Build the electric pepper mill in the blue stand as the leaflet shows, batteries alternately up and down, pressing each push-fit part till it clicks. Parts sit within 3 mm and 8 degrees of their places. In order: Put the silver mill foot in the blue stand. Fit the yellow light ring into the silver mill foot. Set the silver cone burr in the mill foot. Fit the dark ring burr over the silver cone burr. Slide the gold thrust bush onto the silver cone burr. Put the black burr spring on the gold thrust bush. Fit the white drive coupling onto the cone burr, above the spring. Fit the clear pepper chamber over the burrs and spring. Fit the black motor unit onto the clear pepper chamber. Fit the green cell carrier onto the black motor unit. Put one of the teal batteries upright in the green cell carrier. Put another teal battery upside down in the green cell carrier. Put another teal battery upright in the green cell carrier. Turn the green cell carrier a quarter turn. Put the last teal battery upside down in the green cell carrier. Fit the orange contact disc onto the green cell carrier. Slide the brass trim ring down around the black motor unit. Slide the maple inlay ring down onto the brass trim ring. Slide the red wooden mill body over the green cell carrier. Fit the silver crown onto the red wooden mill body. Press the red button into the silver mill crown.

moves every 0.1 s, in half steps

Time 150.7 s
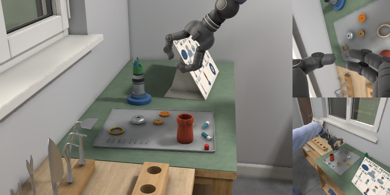C522 R522593572438576520567564463023t500477658i515522660m485522660e671508602

R523518475506472476500e484534519
R523520475508472475500e481502503
R526518475505472475500
R526520475505472475500
R524522476506472476500
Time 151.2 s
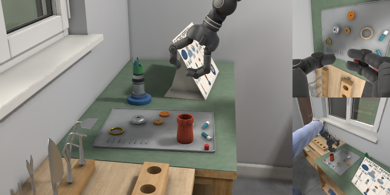C522 R529599565453588509587548488023t500477658i515522660m485522660e667510603

R524526476506472476500
R524526476503472476500
R524526476503472476500
R524528476505472478500
R526530478505472478500
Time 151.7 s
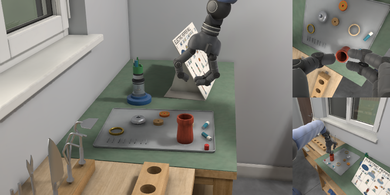C522 R536606559469595503595530512023t500477658i515522660m485522660e658506601

R526530478503470476500
R524530476503470476500
R524532476505472475500
R526532478505472475500
R524534479505472478500
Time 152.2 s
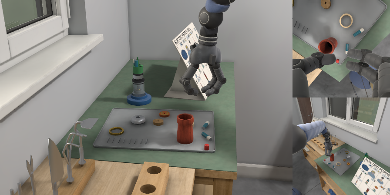C522 R544617553493600502591506542023t500477658i515522660m485522660e644501599

R524534479503472479500
R524534479505474478500e433482481
R523534480503476479500e435484479
R517540486501484486500
R509552492501492492500
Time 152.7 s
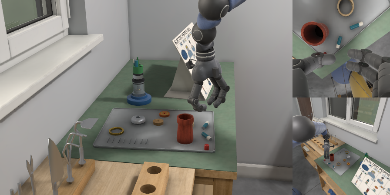C522 R550627548510599505579489561023t500477658i515522660m485522660e629499595

R503572497500496497500
R502582499
R503564497
R503536497
R504512499
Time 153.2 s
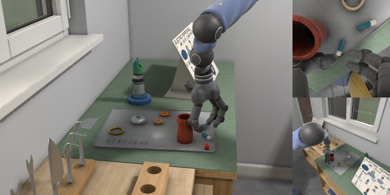C522 R550645548512599505577487562023t500477658i515522660m485522660e619508598

R504500499
hold
hold
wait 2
R503496500
hold
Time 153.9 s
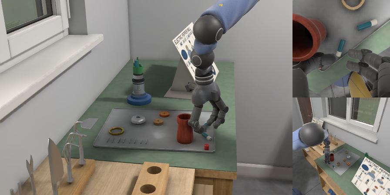C522 R550645548512599505577488562023t500477658i515522660m485522660e619508598

hold
R503506500500498500500
R503518500
R503530500500498500500
R503538500
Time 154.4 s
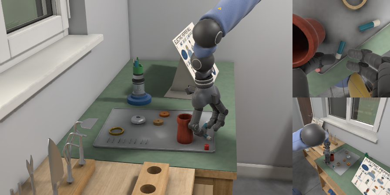C522 R550650548512599505576488563023t500477658i515522660m485522660e618510598

R503532500
R503518500
R504506499
hold
hold
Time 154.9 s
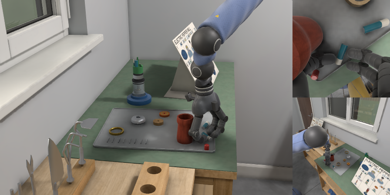C522 R550655548512599505576488563023t500477658i515522660m485522660e615513599

Rt500506500i500496500m500496500
hold
Rt500506500i500496500m500495500
Ri500496500m500495500
Rt500502500i500496500
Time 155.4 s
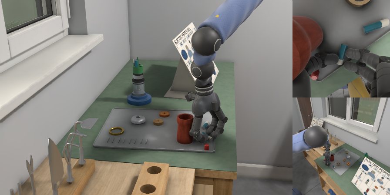C522 R550655548512599505576488563012t500483658i515518660m485517660e615513599

Rt500502500i500496500m500495500
Rt500503500i500500501m500495500
Rt500498500i500501500
Rt500500499i500499500m500501500
Rt500502498i500497499m500499499
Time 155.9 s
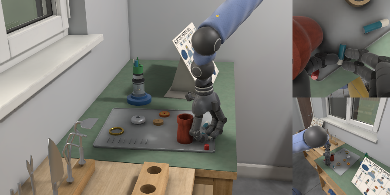C522 R550655548512599505576488563009t500483658i515516660m485513660e616513599

hold
hold
R502482499500500503500t500503499i500498499m500498499
R504466499498502507500t500504499m500497499
R510454499495508515500t500504498i500497499
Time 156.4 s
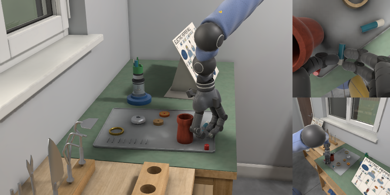C522 R551651548508600504578491562007t500484659i515515660m485513660e619510599

R515452503490512522500t500505498m500496498
R520454517487518525500t500505497i500496499m500495498
R517458533484522524500t500506497
R508462543481524521500m500494498
R498466549480526520500m500494497
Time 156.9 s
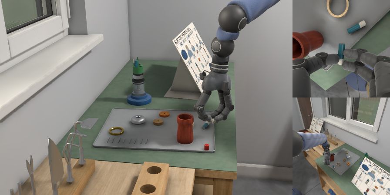C522 R553640556487599491587516546006t500484659i515514660m485513660e651504601

R482472550480528517500
R471474546482528516500
R460476545482528516500
R454476542482528516500
R452478539482528516500
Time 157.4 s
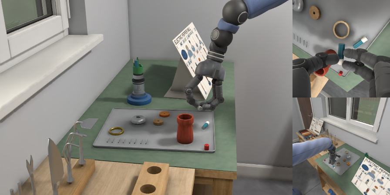C522 R543634568469593480592535517006t500484659i515514660m485513660e670511604

R450480540483530517500e532556522
R451480542482530518500
R451478542482528518500
R453478540483528517500
R453480540483528517500
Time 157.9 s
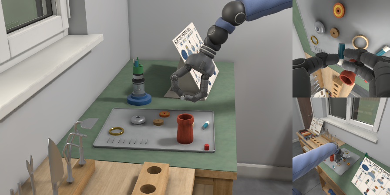C522 R529629580448582476586549484006t500484659i515514660m485513660e679525609

R454480539482528518500
R456480538482528518500
R459480541482528518500
R460480540483528520500e517564514
R462480538483528520500e517568514
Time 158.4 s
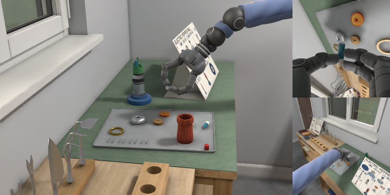C522 R516624592430568478568557454006t500484659i515514660m485513660e684540612

R464480538484528519500e513566512
R464480538484528519500
R466480537483528520500
R469482537483528520500
R470482539484528521500
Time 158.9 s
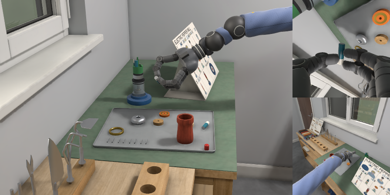C522 R506619603415551489543557430006t500484659i515514660m485513660e688556614

R473482536484526521500
R476480536484526521500e507570505
R479480537483528523500
R479482537481528521500
R482482537483526520500
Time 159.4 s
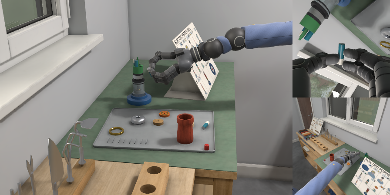C522 R499614614406532505513549414006t500484659i515514660m485513660e690572615

R483482536484526521500
R489482536484526524500
R492482536484526524500e495574497
R493482535483526523500e492572497
R494482536483524523500e488570495
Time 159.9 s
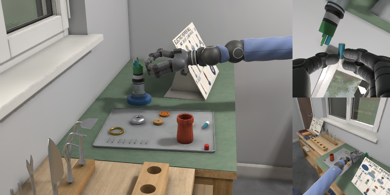C522 R497609626404515524482533407006t500484659i515514660m485513660e690589615

R499484535484524524500
R502482536484524524500
R503482534484524524500
R505484533484522521500
R497492527487516516500
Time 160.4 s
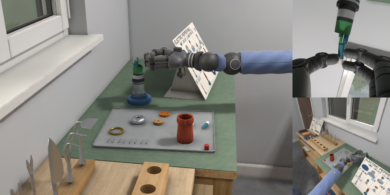C522 R497605636409500542458512410006t500484659i515514660m485513660e687605613

R489496520494510511500e472536498
R477502517498506507500e467524502
R472506513e464512504
R481504506e474504504
Re490504501
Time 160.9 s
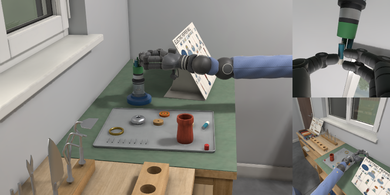C522 R492606641411497545455509411006t500484659i515514660m485513660e681610613

R500496497
hold
hold
hold
R497496497
R496496495
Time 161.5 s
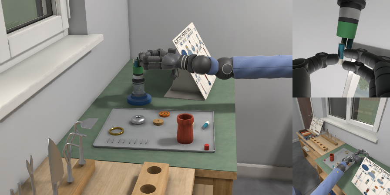C522 R492606640411497545455509411006t500484659i515514660m485513660e681610613

Rt500507496i500498499m500493496
R500498497
hold
hold
R493498498493500498500
R487502498487500498500
